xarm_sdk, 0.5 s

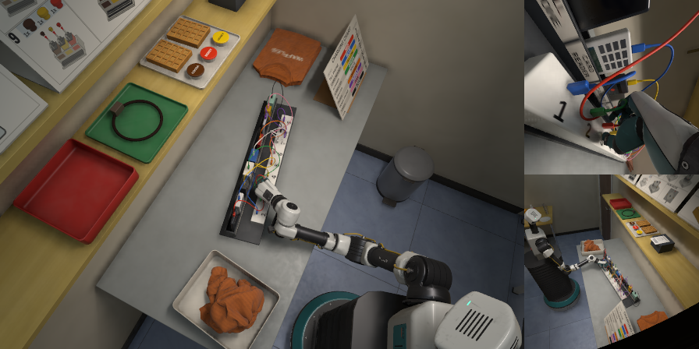R 548 -511 60, 6 -67 -74, 93 -23 28, 14, tips 14 27 124, 15 68 125, 6 44 73, -10 41 63, -21 39 59. Base. Camera 471 79 1352, 7 -45 -89, -98 -19 2
arm.set_servo_cartesian([547.6, -511.0, 60.4, 159.2, 37.9, 63.2])
arm.set_gripper_position(121)
arm.move_thumb(13.9, 27.3, 123.8)
arm.move_index(14.8, 67.6, 125.1)
arm.move_middle(6.3, 44.2, 73.4)
arm.move_ring(-9.7, 40.9, 63.5)
arm.move_little(-21.5, 38.9, 59.0)
base.move(0.0, 0.0, 0.0)

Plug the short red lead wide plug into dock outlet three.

arm.set_servo_cartesian([544.5, -512.9, 63.1, 159.0, 38.3, 62.5])
arm.set_gripper_position(163)
arm.move_thumb(16.1, 22.3, 124.9)
arm.move_index(14.4, 67.7, 125.0)
arm.move_middle(6.1, 44.0, 74.3)
arm.move_ring(-9.6, 39.9, 65.7)
arm.move_little(-21.3, 38.8, 59.1)
base.move(-0.2, 0.0, 0.0)
